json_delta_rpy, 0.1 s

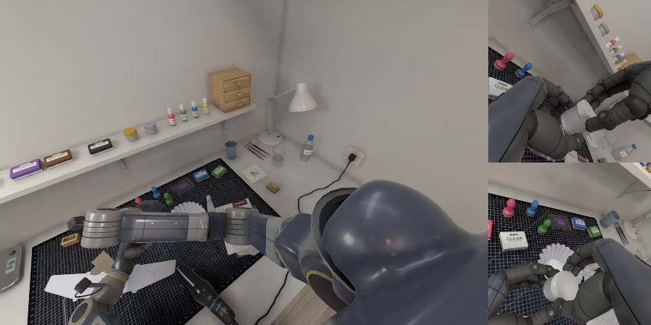R 511 0 213, 0 0 -100, 79 -62 0, 39, tips 15 19 124, 23 73 125, 7 74 126, -10 43 55, -22 42 51. L 511 7 177, 0 -100 4, -100 0 0, 33, tips 14 -23 124, 21 -71 126, 3 -71 126, -12 -60 122, -28 -62 109. Camera 99 -51 766, 58 -45 -68, -61 -79 0

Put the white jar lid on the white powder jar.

{"right": {"grip": 0.26, "thumb": {"thumb_x": -1.0, "thumb_y": -8.0, "thumb_z": 2.0}, "index": {"index_x": 0.0, "index_y": 4.0, "index_z": 1.0}, "middle": {"middle_x": 0.0, "middle_y": 5.0, "middle_z": 2.0}}, "left": {"grip": 0.19}}
